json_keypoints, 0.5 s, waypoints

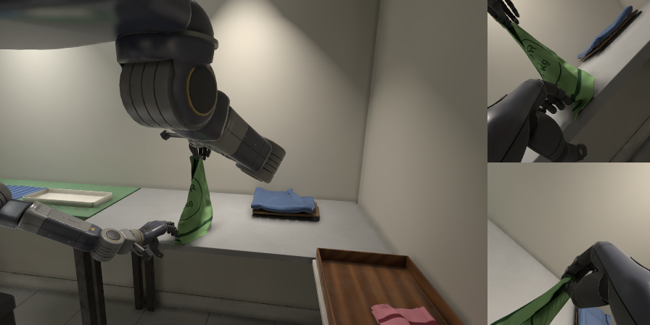R 698 30 1053, 45 15 -88, 83 29 47, 0, tips 15 51 119, 19 58 126, 3 55 124, -12 51 122, -27 52 109. L 507 59 785, 60 -8 -80, -76 25 -60, 65, tips 15 -7 125, 21 -87 125, 4 -87 125, -13 -88 122, -27 -90 109. Base. Camera -263 -401 1259, 95 24 -21, 25 -97 2
{"right": {"points": [644.0, 11.2, 1158.7, 689.3, 26.6, 1048.2, 706.0, 32.4, 1057.7], "thumb": [14.8, 50.6, 119.4], "index": [18.8, 58.2, 125.8], "middle": [3.1, 55.4, 124.5], "ring": [-12.4, 50.6, 121.9], "little": [-27.3, 52.4, 108.8]}, "left": {"points": [435.0, 68.3, 880.4, 474.8, 69.6, 759.4, 539.6, 48.3, 810.5], "thumb": [14.7, -6.8, 124.6], "index": [21.2, -87.2, 125.4], "middle": [3.9, -87.1, 125.5], "ring": [-12.7, -87.5, 121.7], "little": [-27.1, -89.9, 108.6]}, "base": [0.0, 0.0, 0.000]}

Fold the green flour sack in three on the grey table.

{"right": {"points": [644.0, 11.4, 1158.8, 689.3, 26.8, 1048.3, 705.9, 32.6, 1057.8], "thumb": [19.2, 72.1, 107.2], "index": [19.9, 36.2, 115.9], "middle": [4.2, 47.4, 120.7], "ring": [-12.5, 50.5, 121.9], "little": [-27.2, 52.4, 108.8]}, "left": {"points": [436.0, 67.7, 875.9, 475.2, 68.0, 754.7, 540.4, 47.1, 805.9], "thumb": [14.7, -6.7, 124.6], "index": [21.1, -87.4, 125.4], "middle": [3.9, -87.3, 125.5], "ring": [-12.6, -87.7, 121.7], "little": [-27.0, -89.9, 108.6]}, "base": [-0.2, 0.0, 0.000]}
